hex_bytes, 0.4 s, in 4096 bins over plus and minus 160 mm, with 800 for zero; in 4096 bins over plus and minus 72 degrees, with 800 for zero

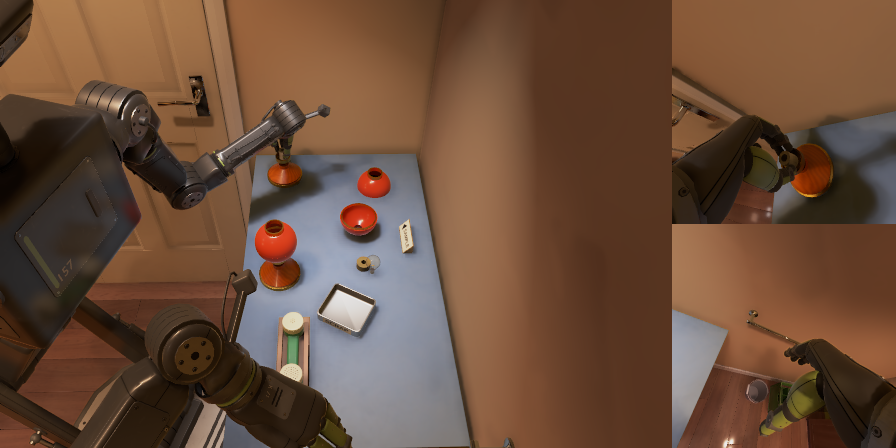R -44 666 241, 0 100 0, 96 0 -29, 96, tips 15 -12 123, 21 106 124, 4 106 125, -13 107 122, -28 104 102. L -140 958 1112, -1 100 2, 45 2 -89, 20, tips 15 -29 124, 24 -64 125, 6 -64 125, -10 -40 66, -21 -39 59. Base. Camera 1054, 1 75 66, 100 -1 0

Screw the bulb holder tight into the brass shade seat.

7FD7FC7FE8008008000008008008008008008008008008008008008008008008007F280B8177F37FAC56E327FA7E47F78028297F88008198017F88018077FC8067F7800800800
